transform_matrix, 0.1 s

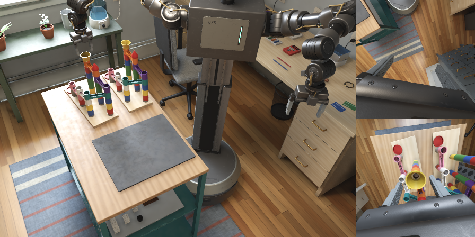R 47 -745 331, 0 -1 -100, -69 72 -1, 70. L 539 328 477, 1 0 -100, 0 100 0, 110. Base. Camera 1524 -93 1368, -70 -6 -71, -11 99 3
right matrix: -0.725 -0.689 0.001 0.047 -0.689 0.725 -0.006 -0.745 0.003 -0.005 -1.000 0.331; gripper: 0.070
left matrix: -1.000 0.003 0.010 0.539 0.003 1.000 0.004 0.328 -0.010 0.004 -1.000 0.477; gripper: 0.110
base: 0.000 0.000 0.000

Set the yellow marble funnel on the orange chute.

right matrix: -0.724 -0.689 0.001 0.026 -0.689 0.724 -0.005 -0.752 0.003 -0.004 -1.000 0.362
left matrix: -1.000 0.003 0.010 0.539 0.003 1.000 0.004 0.329 -0.010 0.004 -1.000 0.476
